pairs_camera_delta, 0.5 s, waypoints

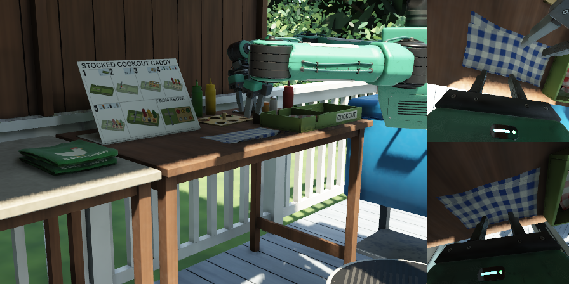R 124 -124 1729, 13 99 -1, 82 -11 56, 48. L 135 -102 1621, -15 88 45, 66 -25 71, 50. Base. Camera 1142, 0 -98 -21

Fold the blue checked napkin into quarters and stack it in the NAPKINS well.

R: position x=-29 y=+11 z=-8 rotation rx=+0.2 ry=-6.3 rz=-2.8 grip=+3 | L: position x=+17 y=+2 z=+32 rotation rx=-1.7 ry=+4.9 rz=+7.3 | base forward=+0 left=+0 turn_left=+0.0
